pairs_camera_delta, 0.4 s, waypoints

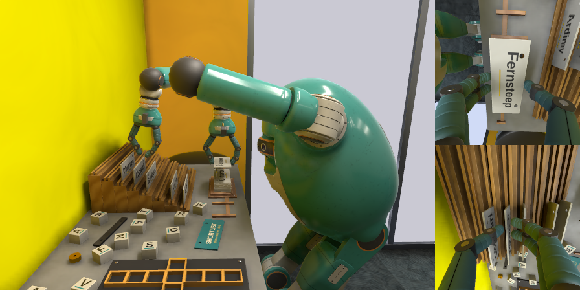R -241 21 1002, -16 96 24, 99 15 5, 11, tips 0 -15 145, 12 14 147, -12 13 146. L 17 52 1060, 1 97 23, -100 1 0, 54, tips 0 36 146, 12 -35 147, -12 -35 147. Base. Camera 414, -1 -97 -24

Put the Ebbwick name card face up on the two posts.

R: position x=-3 y=+12 z=+4 thumb thumb_x=+0 thumb_y=+1 thumb_z=+0 index index_x=+0 index_y=-1 index_z=+0 middle middle_x=+0 middle_y=+0 middle_z=+0 | L: position x=-1 y=+5 z=+2 rotation rx=+0.0 ry=-0.5 rz=-0.1 grip=-3 thumb thumb_x=+0 thumb_y=-2 thumb_z=+0 index index_x=+0 index_y=+2 index_z=+0 middle middle_x=+0 middle_y=+0 middle_z=+0 | base forward=+0 left=+0 turn_left=+0.0
